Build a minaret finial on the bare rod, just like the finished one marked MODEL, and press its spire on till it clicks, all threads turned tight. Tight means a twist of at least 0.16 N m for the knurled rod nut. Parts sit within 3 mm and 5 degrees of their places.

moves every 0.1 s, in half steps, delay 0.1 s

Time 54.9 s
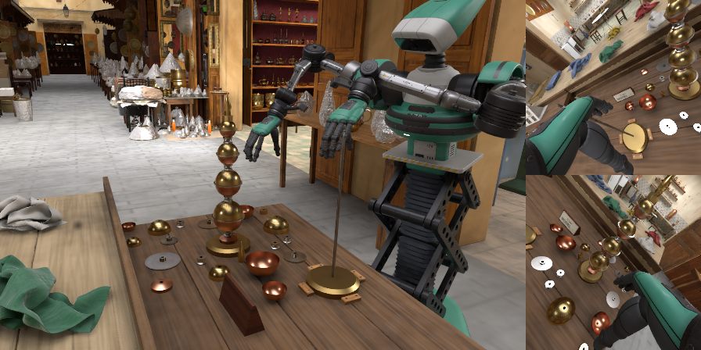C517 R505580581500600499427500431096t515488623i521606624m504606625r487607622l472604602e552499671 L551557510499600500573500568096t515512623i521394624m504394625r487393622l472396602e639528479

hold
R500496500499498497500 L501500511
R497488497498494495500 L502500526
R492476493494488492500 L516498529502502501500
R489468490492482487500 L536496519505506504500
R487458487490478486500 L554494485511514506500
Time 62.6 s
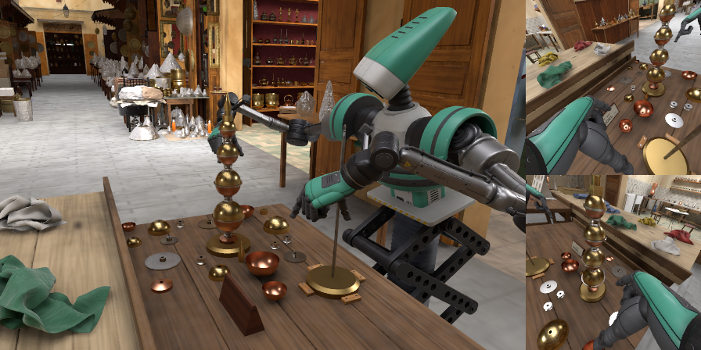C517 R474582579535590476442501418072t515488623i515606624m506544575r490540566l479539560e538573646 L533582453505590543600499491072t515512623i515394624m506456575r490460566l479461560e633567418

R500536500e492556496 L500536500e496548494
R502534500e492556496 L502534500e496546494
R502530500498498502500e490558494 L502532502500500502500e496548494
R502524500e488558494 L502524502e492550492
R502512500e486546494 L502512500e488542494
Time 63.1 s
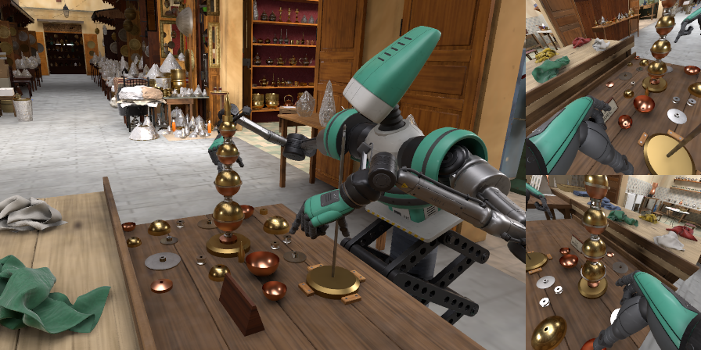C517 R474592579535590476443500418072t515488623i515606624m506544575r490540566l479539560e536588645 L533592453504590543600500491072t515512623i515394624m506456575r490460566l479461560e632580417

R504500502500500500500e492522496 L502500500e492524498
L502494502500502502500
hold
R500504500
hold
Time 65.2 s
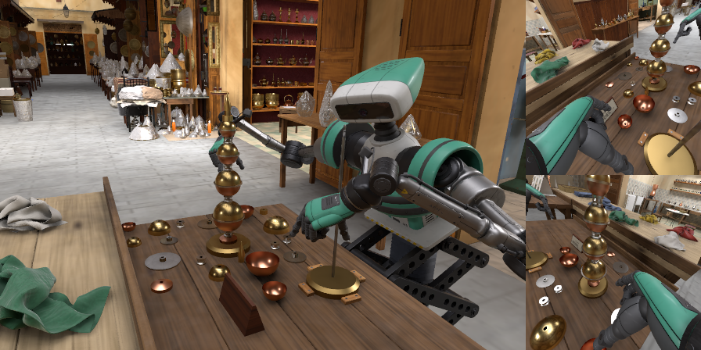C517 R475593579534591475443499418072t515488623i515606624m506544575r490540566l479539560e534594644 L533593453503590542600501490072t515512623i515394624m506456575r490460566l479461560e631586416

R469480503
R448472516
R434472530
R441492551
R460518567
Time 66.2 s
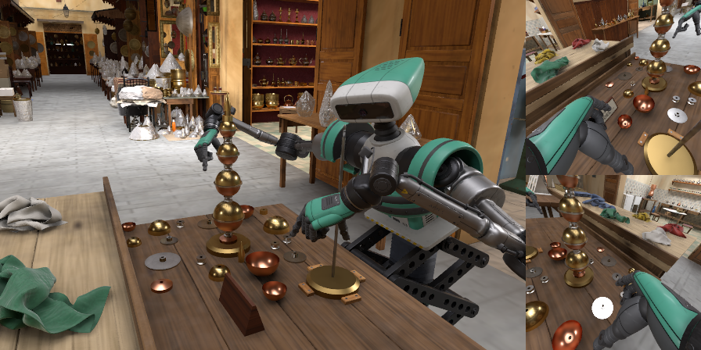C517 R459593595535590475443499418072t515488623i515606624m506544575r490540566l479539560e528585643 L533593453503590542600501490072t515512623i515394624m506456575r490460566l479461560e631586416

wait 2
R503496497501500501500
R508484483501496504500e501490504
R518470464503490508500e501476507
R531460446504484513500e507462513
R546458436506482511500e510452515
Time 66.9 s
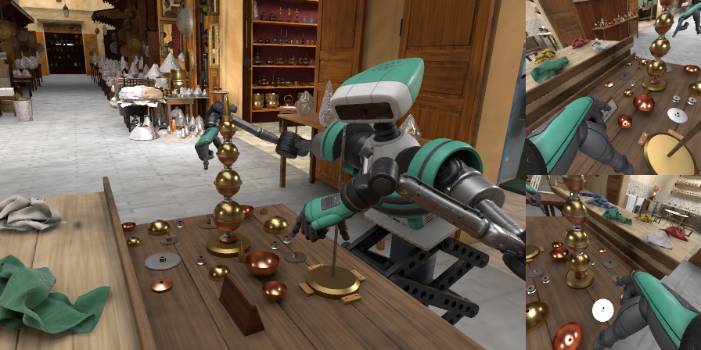C517 R462589590532592479447499415072t515488623i515606624m506544575r490540566l479539560e529580645 L533593453503591542600501490072t515512623i515394624m506456575r490460566l479461560e631586416

R562466434504480507500e516448518
R574478436501482504500e527446524
R584490443500484500500e537450528
R590502454500488494500e541452526
R587510465497492489500e545460525
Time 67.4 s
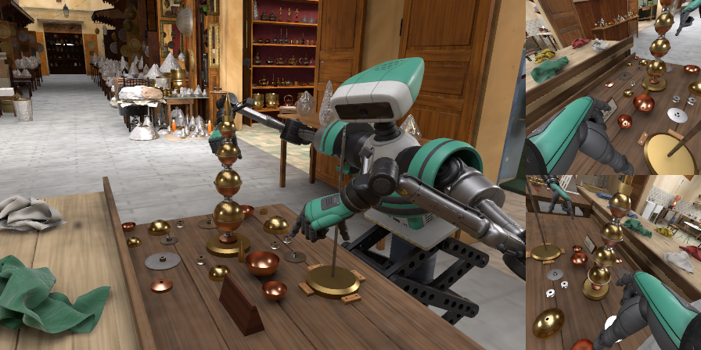C517 R478583575529595487461500408072t515488623i515606624m506544575r490540566l479539560e534570649 L533593453503590542600501490072t515512623i515394624m506456575r490460566l479461560e631586416

R578514472494494486500e543474522
R562510482493498487500e537482517
R544506490494500492500e526490511
R525506494497500494500
hold
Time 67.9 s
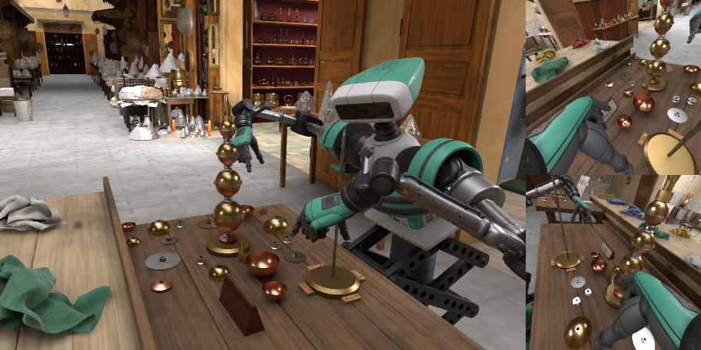C517 R498586569539591486465500406072t515488623i515606624m506544575r490540566l479539560e545563654 L533593453503590542600501490072t515512623i515394624m506456575r490460566l479461560e631586416

hold
hold
hold
hold
Re497510500
hold
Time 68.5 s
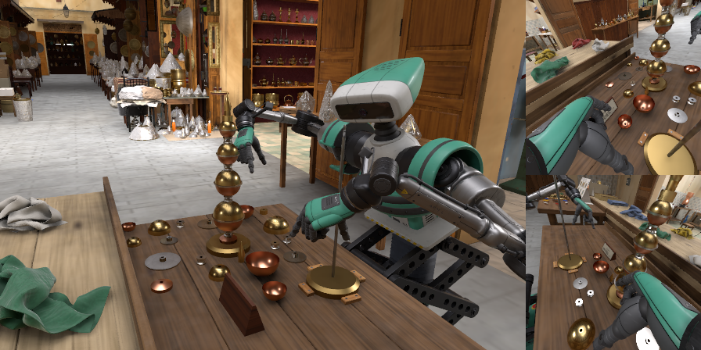C517 R498586569540591485465500406072t515488623i515606624m506544575r490540566l479539560e545564654 L533593453503590542600501490072t515512623i515394624m506456575r490460566l479461560e631586416

Re494514500
hold
Re494512500
R501502501
Re493514499
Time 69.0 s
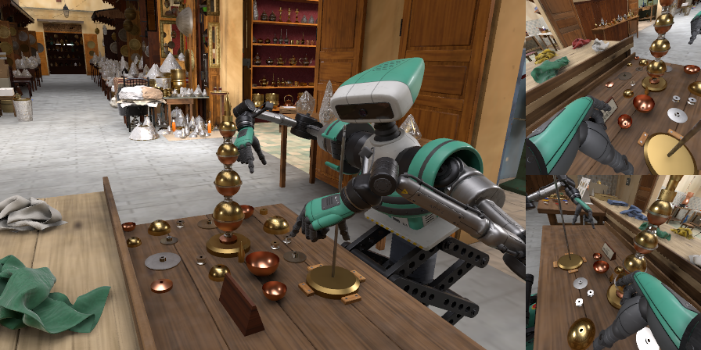C517 R498586569539591485465500406072t515488623i515606624m506544575r490540566l479539560e544566654 L533593453503590542600501490072t515512623i515394624m506456575r490460566l479461560e631586416

hold
Re494510500
hold
Re496512499 Le501502501
hold
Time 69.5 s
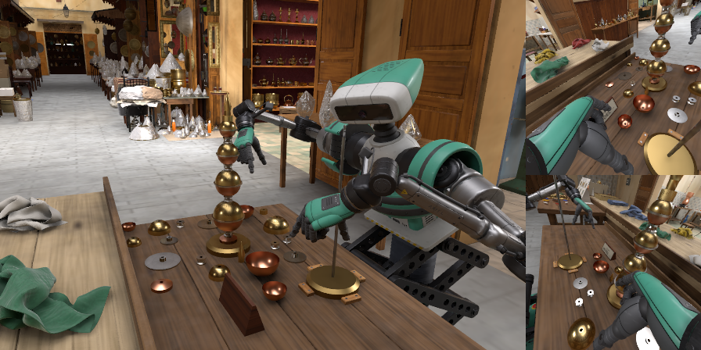C517 R498586569540591486465500406072t515488623i515606624m506544575r490540566l479539560e543570654 L533593453503590542600501490072t515512623i515394624m506456575r490460566l479461560e631586416

Re496510499
Le500498500
Re496510499 Le503494500
hold
hold
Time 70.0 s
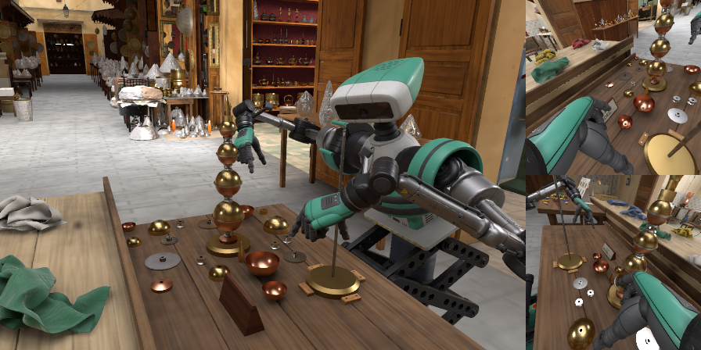C517 R498586569539591485465500406072t515488623i515606624m506544575r490540566l479539560e542571654 L533593453503591542600501490072t515512623i515394624m506456575r490460566l479461560e631586416

hold
hold
hold
Le507482499
Le516462496
Le518454496
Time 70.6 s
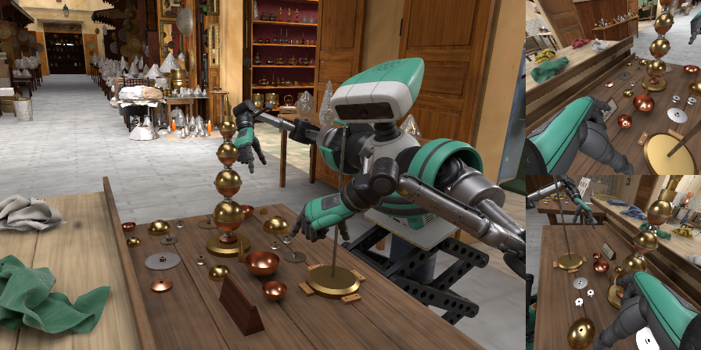C517 R498586569539591486465500406072t515488623i515606624m506544575r490540566l479539560e542571654 L533593453503590542600501490072t515512623i515394624m506456575r490460566l479461560e632584416

Le513460498
Le511466500
Le508472500
Le508478500
hold
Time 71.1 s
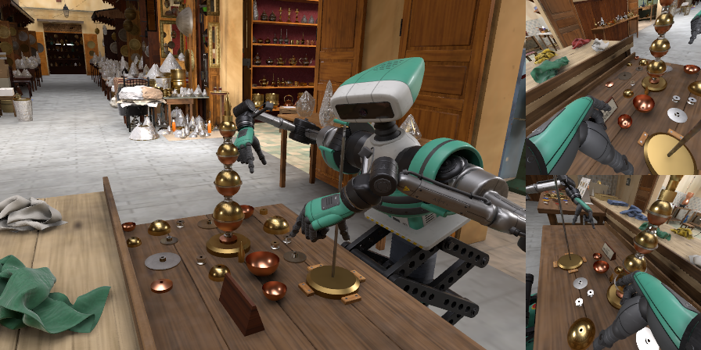C517 R498586569539591486465500406072t515488623i515606624m506544575r490540566l479539560e542572654 L533593453504590542599501490072t515512623i515394624m506456575r490460566l479461560e636574415

Le506484500
hold
Le504484499
L500500500
Le504486499
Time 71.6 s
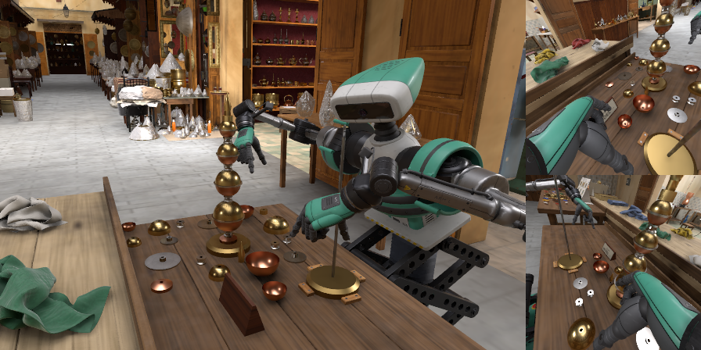C517 R498586569539591486465500406072t515488623i515606624m506544575r490540566l479539560e542572654 L533593453504590542599500490072t515512623i515394624m506456575r490460566l479461560e636571415

hold
hold
hold
hold
hold
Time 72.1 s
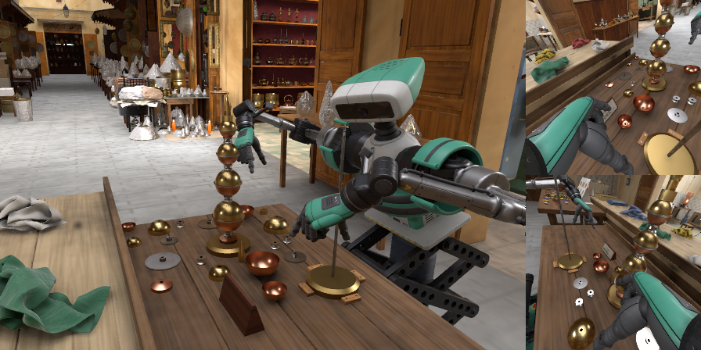C517 R498586569539591486465500406072t515488623i515606624m506544575r490540566l479539560e542571654 L533593453504590542600501490072t515512623i515394624m506456575r490460566l479461560e637569415

hold
R511486494500504500500t500505501i500495501 L511496489500502500500t500495501i500505501
R522470486500508500500t500511502i500489502 L525494474500504500500t500489502i500511502
R541448476500514500500t500511501i500488501 L543490459500508500500t500489501i500512501
R553430468500520500500t500513500i500487500 L556488446500512500500t500487500i500513500
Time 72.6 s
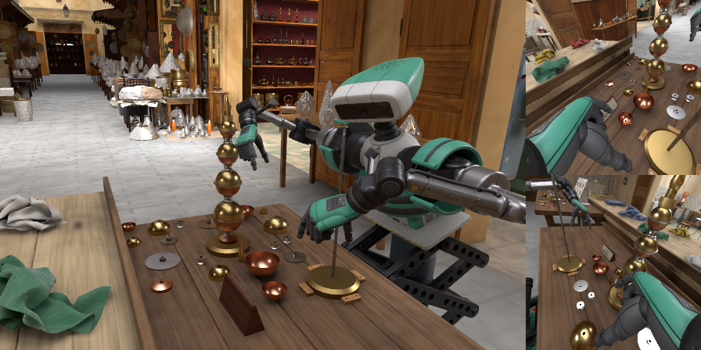C517 R501582567539591484461500408060t515495625i515597625m506544575r490540566l479539560e543571654 L537592449505591542599501488060t515505625i515403625m506456575r490460566l479461560e639569416

R560420464500524500500t500510500i500496500 L564484434499514499500t500490500i500511500
R562418463501524499500t500504500i500495500 L569484430499516499500t500489500i500512500e540500514
R562418460501524499500t500502500i500496500 L570484429500516500500t500488500i500512500e535502512
R560418456501526499500t500510500i500487500m500500498r500501498l500500498 L569484430500516500500t500489500i500506500e528506511
R553418446500526500500t500502500i500497500m500500499r500500499l500500499 L566484433499516499500t500492500i500505500
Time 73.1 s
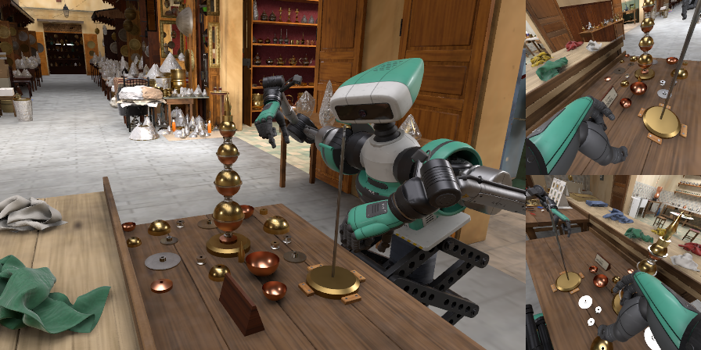C517 R517561556534591477442501419044t515506625i515586625m506544575r490540566l479539560e540568652 L554588432510591541597501475033t515487625i515422625m506456575r490460566l479461560e651568420

R540424436499524499500i500503500e442442457 L562488440500514497500t500499500i500505500m500500499l500500499
R519434421499524499500m500500501r500500501l500500501e434432438 L545490454500512497500t501491499i501514498m500500497r500500498l500500498
R498448408500524497500e436430428 L528494469t500499500i500501500m500500499r500499500l500500499
R476464404501526499500e447430423 L513496484500504500500i499497500m500500501l500500501
R461480403500526500500 L506498494500502500500r500500501l500500501
